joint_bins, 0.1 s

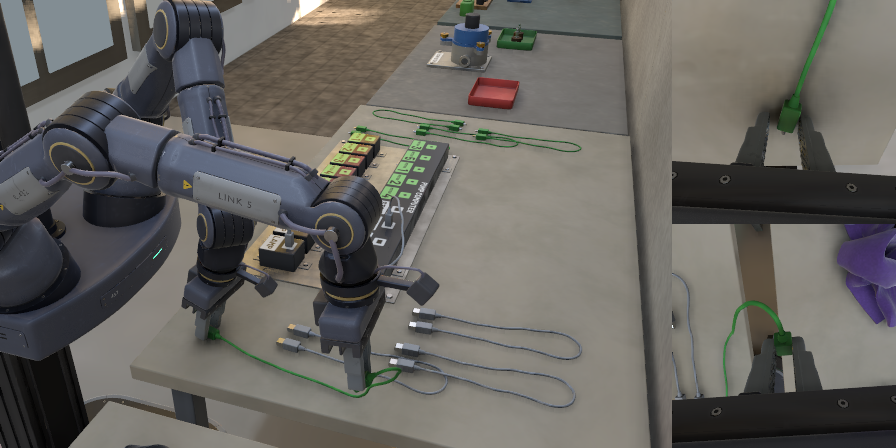R joints -2 57 -8 41 -13 77 -1, 673 -262 168, 8 0 -100, 0 -100 0, 15. L joints -40 61 -5 94 -5 51 34, 350 -71 17, -26 4 -97, -16 -99 0, 27. Torso joints 526. Base. Camera 846 -875 754, -27 82 -50, 95 31 0

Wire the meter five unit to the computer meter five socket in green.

128 128 128 128 128 128 128 0 130 130 129 124 129 133 126 62 128 128 128 128
